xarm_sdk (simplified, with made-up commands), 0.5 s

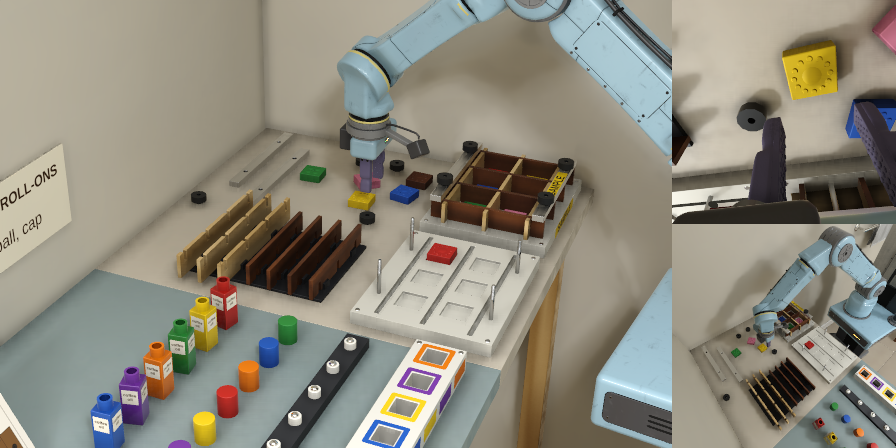R 655 -34 54, 0 0 -100, 16 -99 0, 45. Camera -123 1366 855, 45 -75 -48, -86 -52 1
arm.set_servo_cartesian([654.9, -33.8, 53.5, -179.9, -0.1, 9.1])
arm.set_gripper_position(531)

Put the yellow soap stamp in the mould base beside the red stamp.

arm.set_servo_cartesian([672.6, -35.4, 28.2, -179.9, -0.2, 9.6])
